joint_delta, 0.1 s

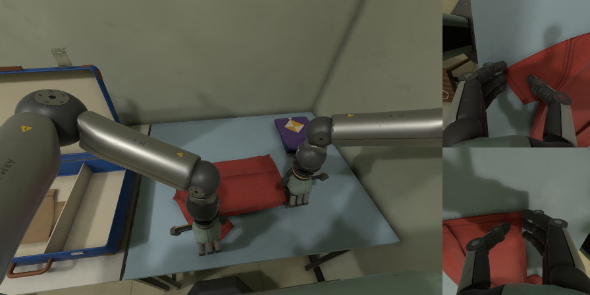R joints 97 55 -123 117 -66 -6 -35, 414 -295 790, -5 0 -100, -100 -6 5, 20, tips 0 -19 145, 23 17 147, 0 18 147, -23 17 147. L joints 91 7 -115 121 -67 -10 24, 313 8 789, -4 0 -100, 100 6 -4, 35, tips 0 27 144, 23 -25 146, 0 -26 147, -23 -25 146. Torso joints 703. Base. Head -7 49. Camera 132 -11 1426, 65 -8 -75, -12 -99 0

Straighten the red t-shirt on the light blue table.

R500500500500500500500507t500496500i500504500m500504500r500504500 L500500500500500500500500t500500500i500500500m500500500r500500500 B500500500 E500500
